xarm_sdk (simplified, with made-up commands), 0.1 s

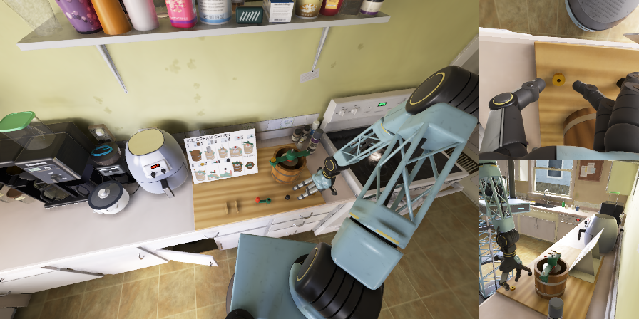R 566 -171 61, 0 3 -100, -35 94 3, 52, tips 0 -39 176, 30 122 160, 0 36 178, -30 125 157. Camera 14 213 1027, 60 8 -80, 13 -99 0
arm.set_servo_cartesian([565.5, -170.6, 61.4, 178.2, 0.5, -159.8])
arm.set_gripper_position(290)
arm.move_thumb(0.0, -38.7, 175.8)
arm.move_index(30.3, 121.8, 159.6)
arm.move_middle(0.0, 36.5, 177.8)
arm.move_ring(-30.3, 124.6, 157.1)

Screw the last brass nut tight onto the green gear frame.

arm.set_servo_cartesian([567.0, -170.0, 56.3, 178.2, 0.5, -159.8])
arm.set_gripper_position(271)
arm.move_thumb(0.0, -35.2, 175.8)
arm.move_index(30.3, 125.3, 156.2)
arm.move_middle(0.0, 34.0, 177.8)
arm.move_ring(-30.3, 124.3, 157.3)
